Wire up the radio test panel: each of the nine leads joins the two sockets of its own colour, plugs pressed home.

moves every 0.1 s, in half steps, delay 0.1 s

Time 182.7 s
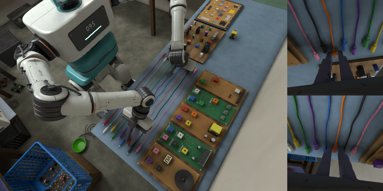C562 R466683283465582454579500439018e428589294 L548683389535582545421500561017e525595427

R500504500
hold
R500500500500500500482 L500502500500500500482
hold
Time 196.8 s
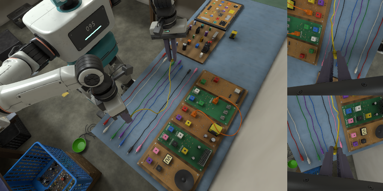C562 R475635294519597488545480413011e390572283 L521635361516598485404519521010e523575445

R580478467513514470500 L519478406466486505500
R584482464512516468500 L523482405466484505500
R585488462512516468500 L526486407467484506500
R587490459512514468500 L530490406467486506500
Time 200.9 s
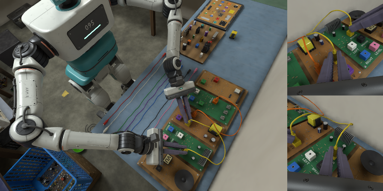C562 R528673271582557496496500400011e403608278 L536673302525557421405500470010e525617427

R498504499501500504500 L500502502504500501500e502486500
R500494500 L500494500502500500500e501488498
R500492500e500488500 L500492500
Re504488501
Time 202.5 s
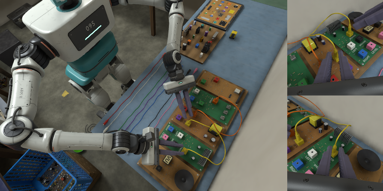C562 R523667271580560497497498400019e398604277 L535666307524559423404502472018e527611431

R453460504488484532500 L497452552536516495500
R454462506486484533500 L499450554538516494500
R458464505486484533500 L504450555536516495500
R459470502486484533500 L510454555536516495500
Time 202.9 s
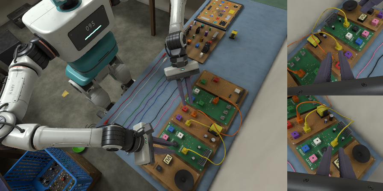C562 R512658271565576498510488401019e394595276 L534655319519576438402512484018e527593435

R457478501486484533500 L513462559536516495500
R453484504486484533500 L511470561535518493500
R449492503486484533500 L515480566535516493500
R449498503486484533500 L518490570533516494500
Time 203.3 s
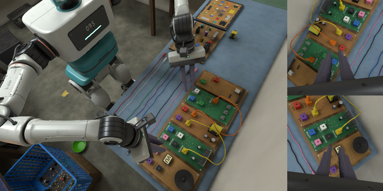C562 R502653272545589495526482405019e397588278 L537647332516589457402518501018e525584436

R449502503486484533500 L518500570534516495500
R447506503486484533500e516474513 L518504572536516495500
R447510503486484533500 L516508570535516493500
R449510503485484531500 L517512568535516493500e492484494
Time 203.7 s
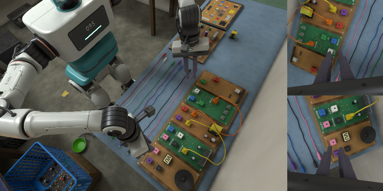C562 R491654272524597489542480411019e400583280 L541647348516597479404520518018e524581437

R452514504485484531500 L517518568535516493500
R451520502486484533500 L517524566535514493500
R453526504486484533500 L516530562535514493500
R457530503486486533500 L515536558533516494500
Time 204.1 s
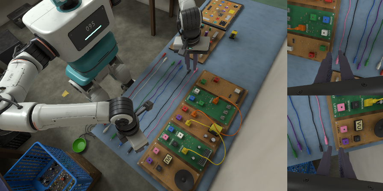C562 R480657273503598480557482420019e403580283 L544651362520598503408518534018e523579435

R461534502486486533500 L513544552533516494500
R466538503486484533500 L512550548535516493500
R469542502485484531500 L510556541535516493500
R476546502487484530500 L509558535533516494500
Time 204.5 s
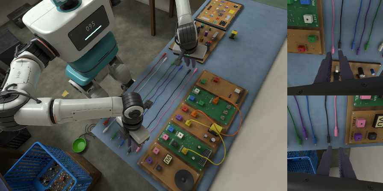C562 R472665273482593468569489429019e411580286 L547661374526593525413511549018e523581431

R480546501487486530500 L507558527531514494500
R486542502488486526500 L505556521530512495500
R490534501490490519500 L503546514521510495500
R494524500493494514500 L502532508514508497500
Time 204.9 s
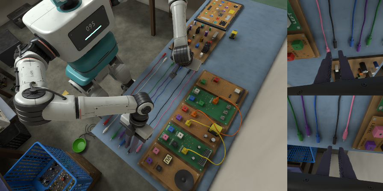C562 R468675274468584457578498438019e422585290 L549674379533584543419502559018e522588421

R496512501 L501516504
hold
L500500500500500500500
hold
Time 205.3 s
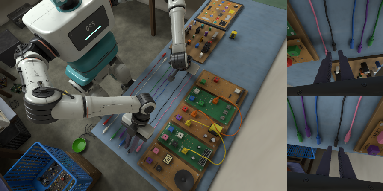C562 R467677274465582454579500439019e425587291 L549677380535582545421500561018e521591418

R502504500 L500504500
R500520500 L500520500
R500536500 L500534500500502500500
R500536498e505528497 L500534500
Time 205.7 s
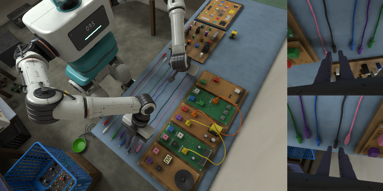C562 R467680274465582455579500439019e425588291 L549680380535582545421500561018e521592418

R500524500e500528494 L500524500
R500512500 L500512500
hold
hold
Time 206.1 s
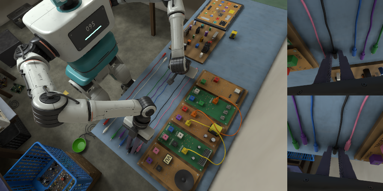C562 R467684273465582455579500439019e426593291 L549684380536582545421500562018e521595417

R500502500500500500482 L500500500500500502482
hold
hold
hold
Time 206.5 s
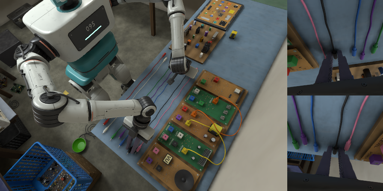C562 R467684273465582454579500439017e426593291 L549684380535582545421499562011e521595417

hold
hold
R500498498 L500496498
R502476500 L499476496
R502450500501500498500 L496450491496498499500e495462505
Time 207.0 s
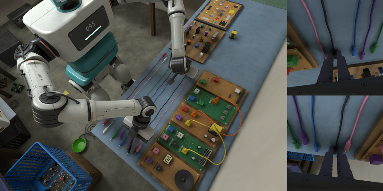C562 R467683273465582455579500439011e426593291 L549683380535582545421499562010e521595417

R504428501507506488500 L489428480486494502500e499452519
R506418499511512479500 L482418470477488506500e502452531
R508418498512514472500 L477420458471486507500
R508426498513516472500 L473426451469484506500
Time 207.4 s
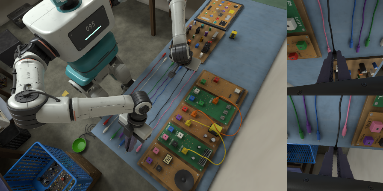C562 R468668273473588461575494435011e419585288 L546667375531588536418505557010e521586421

R509432496513516472500 L470432446469484506500
R511436493513514472500 L468436440469484506500
R513440493513514470500 L469440434469484506500
R513444493515516469500 L466444432469486506500
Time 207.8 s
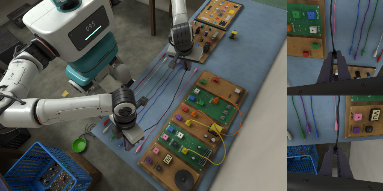C562 R470653272489596473565486426011e405579284 L539653362524596517411514544010e520579425

R515450492515516471500 L465448428467486506500
R518452489513514472500 L467452426467484506500
R519456487513514470500 L470458423469484506500
R523460484513516470500e459500494 L473460418469486506500
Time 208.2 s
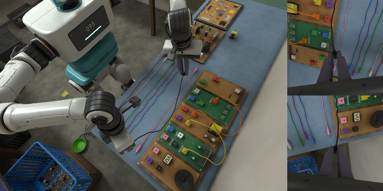C562 R474642270509598483553481417011e394578281 L532642346518598496406519529010e519576425

R527464483513516470500 L474464416467486506500
R530468482513514470500 L478468415467484506500e490494484
R532474479513514470500 L482472412466484505500
R535478477515516469500 L483476407466486505500
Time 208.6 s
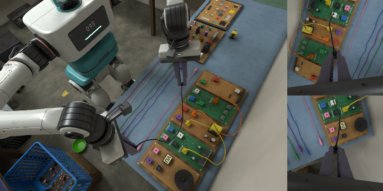C562 R480634267529595491538480410011e387579279 L527634328516595474403520513010e516575421

R539482476515516469500 L484482407467486506500
R543486473513514470500 L488486406467484506500
R542492471513514470500 L490490405467484506500
R544494472513516470500 L492494403468486504500
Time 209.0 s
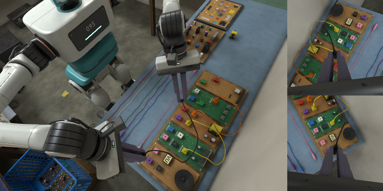C562 R489630261549587497523483404011e383583278 L524630307516587454401516497010e514576415

R544500472513516470500 L494502403466486505500
R543508473513514470500 L492510405466484505500
R539522474513514470500 L492524411466484505500
R533540477513516470500 L490540420466484505500
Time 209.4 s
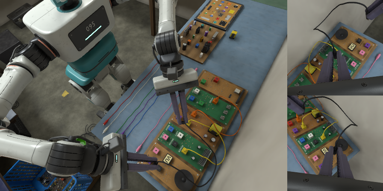C562 R498631255567574499509490401011e381589276 L522631286519574436402510482010e511582406

R520564489513516470500e467544494 L493566448466484505500
R504584501513514472500e460546496 L491586480470486505500
R494594508508508482500e467544498 L488598501481492505500
R492594508504504491500e487534499 L487598507490496502500
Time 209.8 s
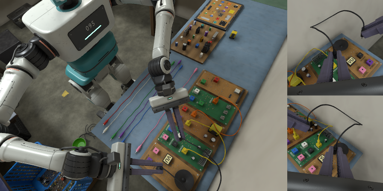C562 R501647253581559497497499400011e376599275 L520646277524559423404501471010e511589402

R493582506e498528499 L491584506
R493564504 L495566505
R495546503 L497546505
R497532503 L497534503e497514497
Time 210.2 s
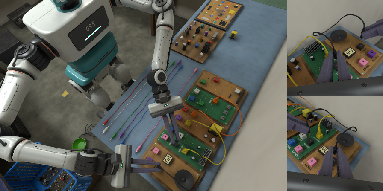C562 R500663254582557497496500400011e374605275 L518663278525557422405500470010e513600402

R500518502 L499518502e497502495
R500506500 Le500500500
hold
hold
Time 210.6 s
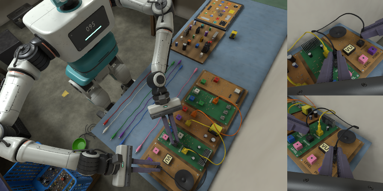C562 R500666255582557497496500400011e374607275 L518666279525557422405500470010e512602402

hold
hold
hold
hold
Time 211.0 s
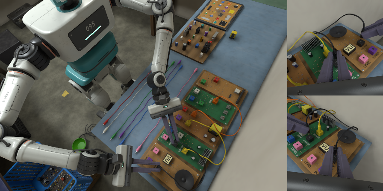C562 R500666255582557497496500400011e374607275 L518666279525557422405500470010e512603402

hold
R499506496 L502506500
R499512494 L504512499
R499514496 L502516500
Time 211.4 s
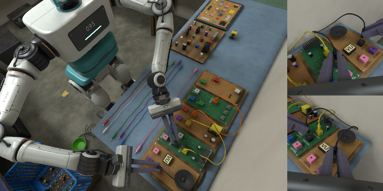C562 R499667254582557497496500400011e374607275 L518667279525557422405500470010e512603402

R500512498 L502512500
R500512500 L500512500
R500514500 L500514500
R498522500500500502500 L500522502502500500500
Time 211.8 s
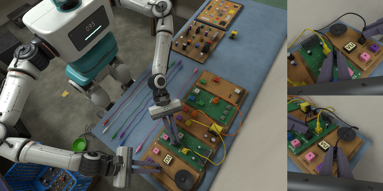C562 R499670254582557497496500400011e375609275 L518670279525557422405500470010e512605401

R496534501500500506500 L499534504504500501500
R494548500500500508500 L499546504507500502500
R494554500501500510500 L500552506509500504500
R492554500 L498554507
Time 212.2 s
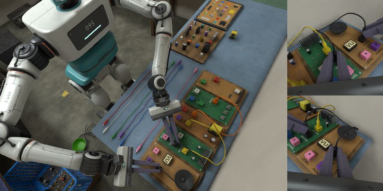C562 R499672254582557496495499400011e376610275 L518673279525557422405500470011e512608401

R494544500 L499542504
R494528500504498507500 L499528504507500504500
R496514501503498505500 L500512500505500503500
R498502500503500503500 L500502500502498501500e499484494
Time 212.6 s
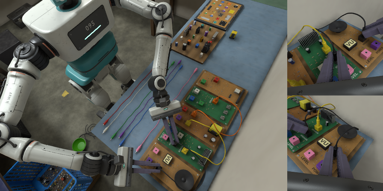C562 R499673254583556496496500400011e376611275 L518673279524557421405500470010e512609401

R500494500500500502500e502488500 L501494498e499484496
R500492500 L501492498500500500500
hold
hold
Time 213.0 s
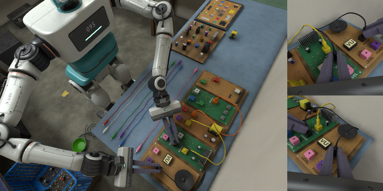C562 R499673254582558497496500400011e375610275 L518673279524558422405500470010e512607401

R500492500500500498510 L500492500498500499510
R500492500500500498508 L500492500498500499508
hold
hold
hold
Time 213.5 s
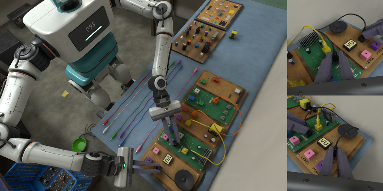C562 R499673254582558497496500400011e376610275 L519672278525557422405500470020e512607401

L500504500
R494504501 L500500502
R480488503500500502500 L494484518502500500500
R464472505499498504500 L491466537504502499500
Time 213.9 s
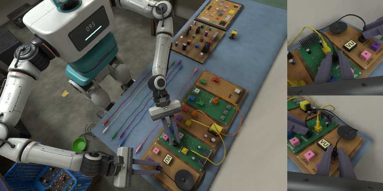C562 R499672254582557496496500400019e375610275 L518672279525557422405500470018e512607401

R453460508493492514500 L490452556514508497500
R448462513489486523500 L493446568526512496500
R451466517487486528500 L496444573532514496500
R455472520487486530500 L499446577536516495500
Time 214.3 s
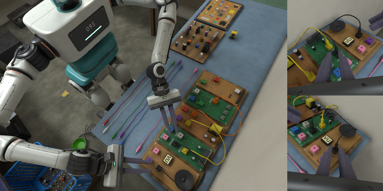C562 R490664255576564498501495400019e367604276 L517662290522564426403505475018e516594409

R462480522488484532500 L504450580535516493500
R465488525486484533500 L506454581533516494500
R466494529485484531500 L507464585534516495500e502458539
R466496529487484530500 L508474589536516495500
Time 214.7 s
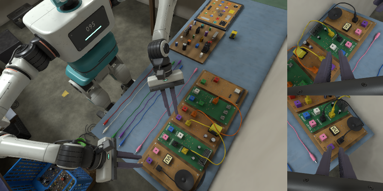C562 R481660260560580498515486402019e367599276 L517651307519579442402514488018e517579418

R464500530487484530500 L509484593536516495500
R464502530487486530500 L512492594534516495500
R465504532485486531500 L512496594534516495500
R465506532485484531500e527472501 L512502594536516495500
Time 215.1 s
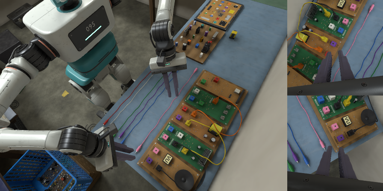C562 R473659267541591495529481406019e370594276 L519647327516591461402519504018e518573426

R465508532488484532500 L512506594535516493500
R463508532488486532500 L512508594535516493500
R462508530487486530500 L511510592534514495500
R464508530487484530500 L511512592534514495500e496486517
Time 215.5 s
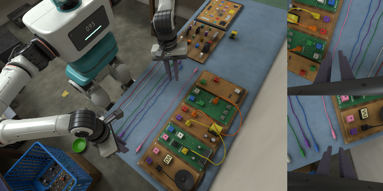C562 R465661273520597488544480413019e377589276 L522648347517597483404520520018e518570432

R467512531487484530500 L511518592533514494500
R467514531487486530500 L512522588533516494500
R466518529487486530500 L512528586533516494500
R468520529485484531500 L511534584533514494500
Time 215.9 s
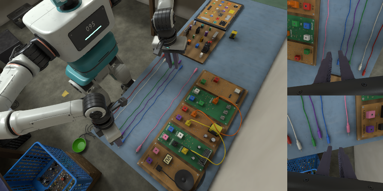C562 R457663280500598479558483421019e385586277 L524651367520598505408517536018e518568436

R468524527485484531500 L510542580533514494500
R472526526487486530500 L509550574533514494500
R473532523487486530500e566496516 L507558566534516495500
R476536520487486530500 L507564558533514494500
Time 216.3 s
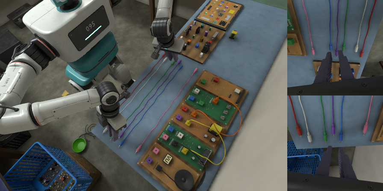C562 R450668286481593467570489430019e397584279 L526660384527593526414511550018e519570436

R484534517490488525500 L508560546530512495500
R488530511491490521500 L504552532522510496500e509544471
R493522506493492514500 L503540520514508497500e510542481
R495516505496494509500 L501530512510504498500
